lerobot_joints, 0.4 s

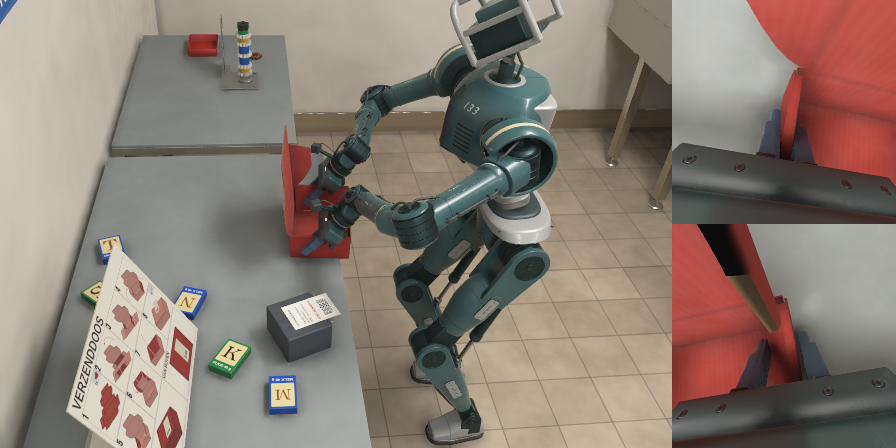R joints 50 34 -76 112 18 -85 79, 493 -117 838, 63 -7 -78, -9 -100 1, 35. L joints 81 33 -112 107 30 -62 93, 515 102 830, 63 -7 -77, -11 -99 -1, 9. Torso joints 388. Base. Camera 651 1480 1985, -12 -78 -61, -99 12 4
{"right_j1.pos": 50.2, "right_j2.pos": 33.8, "right_j3.pos": -76.0, "right_j4.pos": 111.7, "right_j5.pos": 18.0, "right_j6.pos": -85.3, "right_j7.pos": 78.7, "right_grip.pos": 32, "left_j1.pos": 80.7, "left_j2.pos": 32.8, "left_j3.pos": -112.1, "left_j4.pos": 107.4, "left_j5.pos": 29.8, "left_j6.pos": -62.2, "left_j7.pos": 92.6, "left_grip.pos": 8, "t1.pos": 388.5, "forward.pos": 0.0, "left.pos": 0.0, "turn_left.pos": 0.0}

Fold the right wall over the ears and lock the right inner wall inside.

{"right_j1.pos": 50.1, "right_j2.pos": 35.0, "right_j3.pos": -75.7, "right_j4.pos": 112.1, "right_j5.pos": 18.3, "right_j6.pos": -84.9, "right_j7.pos": 78.4, "right_grip.pos": 6, "left_j1.pos": 79.2, "left_j2.pos": 32.8, "left_j3.pos": -112.8, "left_j4.pos": 106.9, "left_j5.pos": 26.9, "left_j6.pos": -61.2, "left_j7.pos": 93.9, "left_grip.pos": 7, "t1.pos": 387.7, "forward.pos": 0.0, "left.pos": 0.0, "turn_left.pos": 0.0}
